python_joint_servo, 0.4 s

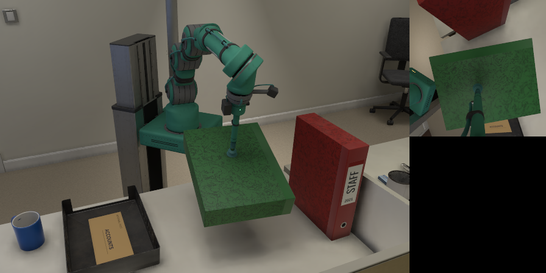R joints 49 30 20 44 -42 125 52, 450 -433 267, -14 21 -97, 56 -79 -25, 0. Torso joints 497. Camera 770 -1370 824, -36 82 -45, 92 40 -1
arm.servo_j([0.853, 0.518, 0.344, 0.774, -0.739, 2.188, 0.905])
arm.gripper.move(0.000)
torso.move(0.497)

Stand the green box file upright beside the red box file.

arm.servo_j([0.884, 0.567, 0.278, 0.745, -0.774, 2.397, 1.038])
